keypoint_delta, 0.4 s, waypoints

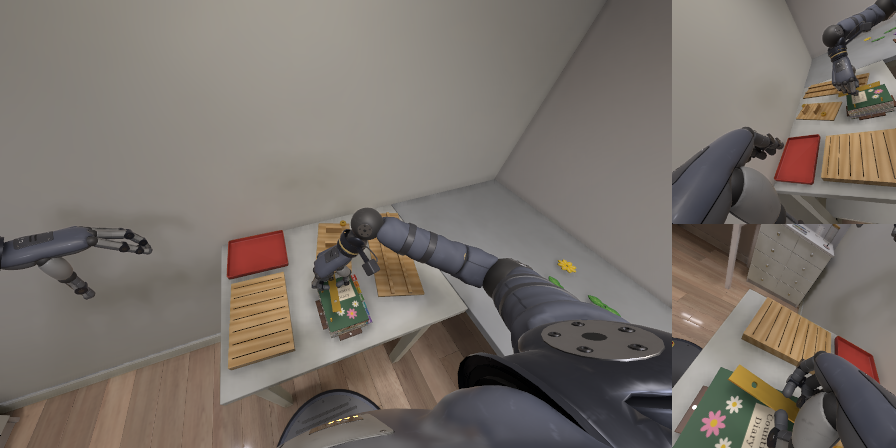R -9 570 287, 11 99 -11, -98 9 -17, 8, tips 18 30 106, 18 61 108, 6 44 67, -10 41 60, -21 40 54. L -435 390 234, 23 97 8, -64 21 -74, 96, tips 15 12 123, 21 -106 124, 4 -106 125, -13 -107 122, -28 -104 102. Base. Camera 671, 0 74 68, 100 0 0

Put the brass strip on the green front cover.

R482522471499499501510498496t500502499i501496498m500500500r500500500l501500501 L501500500499500499497500501 B500500501
